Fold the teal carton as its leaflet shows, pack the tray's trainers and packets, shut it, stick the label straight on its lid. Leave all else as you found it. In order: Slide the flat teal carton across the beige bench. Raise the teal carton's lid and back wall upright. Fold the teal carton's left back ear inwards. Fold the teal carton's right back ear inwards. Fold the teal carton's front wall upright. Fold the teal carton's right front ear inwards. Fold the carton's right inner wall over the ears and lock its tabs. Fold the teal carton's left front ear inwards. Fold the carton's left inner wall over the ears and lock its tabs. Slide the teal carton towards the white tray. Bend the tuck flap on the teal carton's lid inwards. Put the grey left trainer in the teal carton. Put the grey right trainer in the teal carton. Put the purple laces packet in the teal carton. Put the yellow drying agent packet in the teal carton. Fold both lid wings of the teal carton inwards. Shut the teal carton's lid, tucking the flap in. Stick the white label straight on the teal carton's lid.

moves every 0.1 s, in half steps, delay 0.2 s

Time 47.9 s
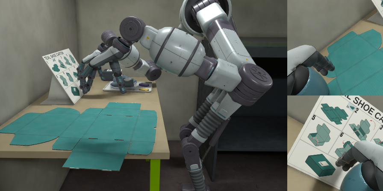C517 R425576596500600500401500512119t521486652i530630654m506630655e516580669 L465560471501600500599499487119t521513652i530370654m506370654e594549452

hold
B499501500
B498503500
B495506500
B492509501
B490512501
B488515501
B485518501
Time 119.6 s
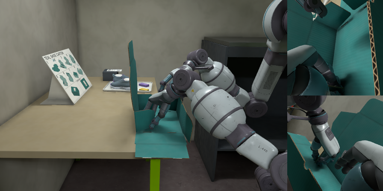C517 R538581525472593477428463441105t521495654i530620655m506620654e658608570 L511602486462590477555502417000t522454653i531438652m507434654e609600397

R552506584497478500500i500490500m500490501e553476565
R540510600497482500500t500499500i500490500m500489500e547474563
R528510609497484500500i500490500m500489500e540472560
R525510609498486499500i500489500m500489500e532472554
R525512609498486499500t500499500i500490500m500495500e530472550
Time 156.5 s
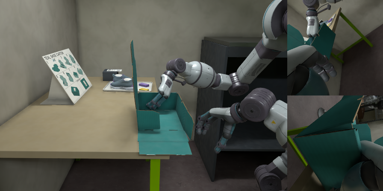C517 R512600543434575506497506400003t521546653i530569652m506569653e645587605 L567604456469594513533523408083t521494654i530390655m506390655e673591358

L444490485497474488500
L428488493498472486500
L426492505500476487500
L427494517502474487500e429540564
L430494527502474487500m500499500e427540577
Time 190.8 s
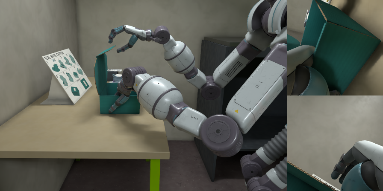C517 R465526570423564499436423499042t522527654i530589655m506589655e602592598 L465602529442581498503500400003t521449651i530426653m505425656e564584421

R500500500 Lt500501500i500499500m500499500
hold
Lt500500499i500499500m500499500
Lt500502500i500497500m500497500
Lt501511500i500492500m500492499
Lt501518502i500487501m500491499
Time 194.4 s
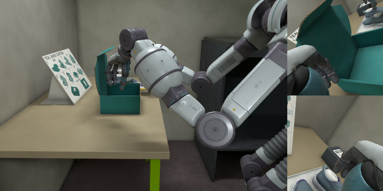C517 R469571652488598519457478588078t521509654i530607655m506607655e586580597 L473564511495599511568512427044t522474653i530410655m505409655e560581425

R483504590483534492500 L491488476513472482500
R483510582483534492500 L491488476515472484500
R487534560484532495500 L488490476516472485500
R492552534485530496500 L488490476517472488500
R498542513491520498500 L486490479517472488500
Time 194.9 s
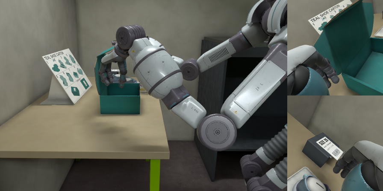C517 R465574673499600504484496599078t521509654i530607655m506607655e571561602 L471561505505597525586508449044t522474653i530410655m505409655e561583427

L484490481518472489500
R498500499 L483490482520472490500
L483492482520470493500
L482494487519470494500
L481494488521470496500
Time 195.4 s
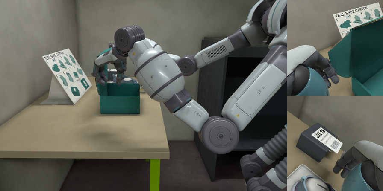C517 R464579674500600500493500600078t521509654i530607655m506607655e568558602 L468558501506591541596506471044t522474653i530410655m505409655e564586430

L478492489522472497500
L477494490522472497500
L476494492521470498500
L476494495522470501500e522518517
L475496496522470501500e522514501
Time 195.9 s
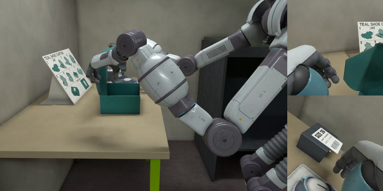C517 R464579674500600501493499600078t521509654i530607655m506607655e569558602 L461556498495579560600505501044t522474653i530410655m505409655e570592438

L476496495522470501500e521514506
L476494495523470502500e520514507
L477496498524470501500e519512502
L475496496524468501500e516508495
L477494498522470501500e512506497
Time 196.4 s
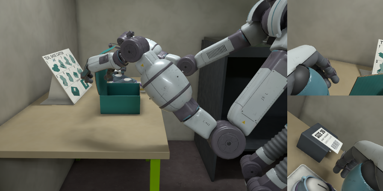C517 R464579674500600500493500600078t521509654i530607655m506607655e569558602 L454554498477566572596503529044t522474653i530410655m505409655e575596439

L486498499513482502500e508506499
hold
hold
L500500500500500500500
hold
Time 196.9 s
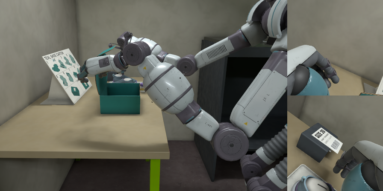C517 R464579674500600500493499600078t521509654i530607655m506607655e569558602 L450553498466558574591500542044t522474653i530410655m505409655e576597438

hold
R502498501 L502500501
hold
R503498500
hold
R500500500
hold
R499512502t500502500i500498500m500497500
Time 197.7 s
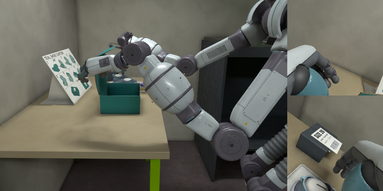C517 R465579674500600500493499600078t521509654i530607655m506607655e569558602 L451553498466558574591500542044t522474653i530410655m505409655e576597438

R499538502t500504500i500496500m500495500
R497560500m500495500
R497560500t500503500i500496500m500495500 L500500500
R499550502t500503500i500496500
R500538500500500500500t500503500
R500526500t500503500i500498500
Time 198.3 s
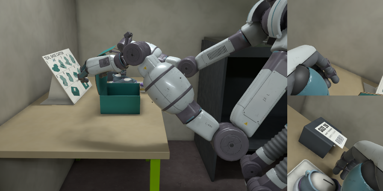C517 R464590675500600500493500600069t522513654i530602655m506601655e570561601 L450553498466558574591500542044t522474653i530410655m505409655e576597438

R500512500t500500499m500499500
Rt500505499i500495499m500497499
Rt500501500i500499500m500499500
Rt500504500i500498500m500497500
Rt500504500i500496500m500495500
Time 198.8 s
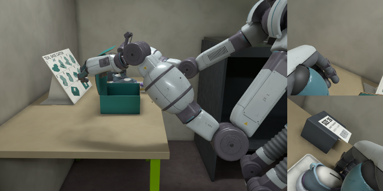C517 R464594675500600500493500600060t522517653i530597654m506598654e571562601 L451552498466558574591500542044t522474653i530410655m505409655e576597438

Ri500495500
Rt499504500i500495500m500495500
Rt499504500i500495500m500495500
Ri500495500m500495500
Rt500504500i500495500m500495500
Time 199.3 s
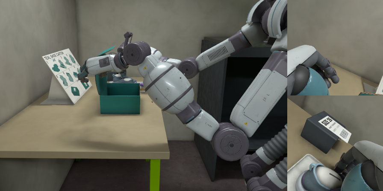C517 R464594675500600500493500600050t521522653i530592655m506592654e571562601 L451553498466558574591500542044t522474653i530410655m505409655e576597438

Rt500504500i500495500m500495500
Rt500504500i500495500m500495500
Rt500499500i500495500m499500500
Ri500495500m500501500
Rt500502500i500499500m500499500
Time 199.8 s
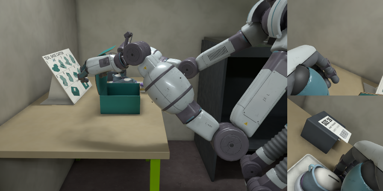C517 R464594675500600500493500600039t521526653i530584655m506586655e571562601 L451553498466558574591500542044t522474653i530410655m505409655e576597438

Rt501510499i500497499m500496499
Rt501516497i500494498m500494498
Ri500493498
Rt501514498i500491498m500494499
hold
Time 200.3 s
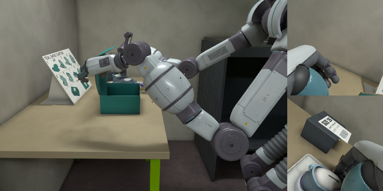C517 R464594675500600500493500600036t522528653i530582654m506585654e571562601 L451553498466558574591500542044t522474653i530410655m505409655e576597438

hold
Rt500514497
R500494500m501495498
R500480500i500491498
R500458500t501514497m500494498
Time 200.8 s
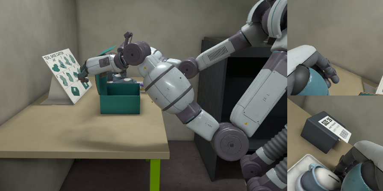C517 R464594675500600500493500600034t522529653i530581654m505584655e571562601 L451553498466558574591500542044t522474653i530410655m505409655e576597438

R500434500m500494498
R500416500t501515497i499491497
R498408499e485468514
R499414492i499490497
R500426480t501516496
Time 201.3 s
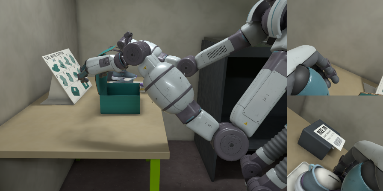C517 R464579675500600500493500600034t521529653i530581654m506584655e568557603 L451552498466558574591500542044t522474653i530410655m505409655e576597438

R501450476m500494498
R501474486
R501492496
hold
hold
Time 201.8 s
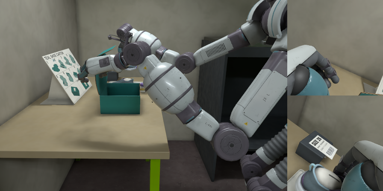C517 R464566671500600500493500600033t521529653i529581654m506584654e566554602 L451553497466558574591500542044t522474653i530410655m505409655e576597438

R511500463502484501500
R521498423504468501500
R528500400506462502500
R528496403506462502500
R529500404504460501500
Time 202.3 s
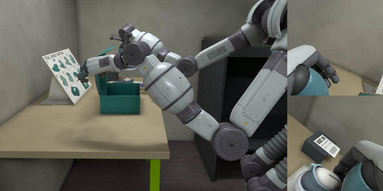C517 R467566661499600503478497598033t522529653i529581654m505584654e572566598 L451553498466558574591500542044t522474653i530410655m505409655e576597438

R527500405504460501500e556556499
R527500405503460502500e558546519
R525500404503460502500e553542510
R520500400503460502500e540540490
R514498395503462502500e534534485
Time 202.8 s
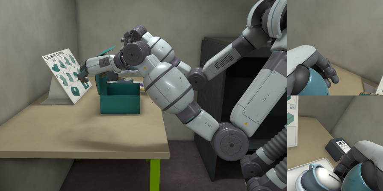C517 R474565637495600507446491584033t521529653i529581654m505584654e586581597 L451552498466558574591500541044t522474653i530410655m505409655e576597438

R511500393500462503500e533524503
R508500390500460503500e532518514
R504502388502460504500e526518502
R498500386501460506500e516518485
R496500382499460504500
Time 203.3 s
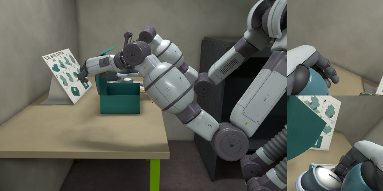C517 R478565610489599509421486560033t521529653i529581654m505584654e595587596 L451553498466558574591500542044t522474653i530410655m505409655e576597438

R497500385499460504500
R497500385500460507500e510506500
R498500386500460507500e509498522
R500500387501460506500e503498512
R497502388501460506500e497502490
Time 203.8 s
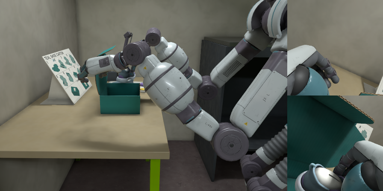C517 R477564580481598506406480529033t521529653i529581654m505584654e597590595 L450553497466558574591500542044t522474653i530410655m505409655e576597438

R493510397499464504500
R489522414499470504500
R483548447498482503500
R475570476499492502500
R471584496t500516497
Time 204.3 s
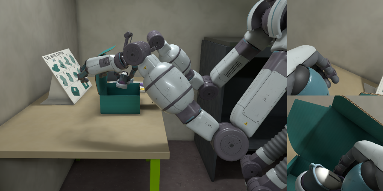C517 R475567554476597501403476500033t521529653i529581654m505584654e597591591 L451553497466558574591500542044t522474653i530410655m505409655e576597438

R474582498
R480576497
R485564496
R492550497
R497536498t500512497i500492498m500495498
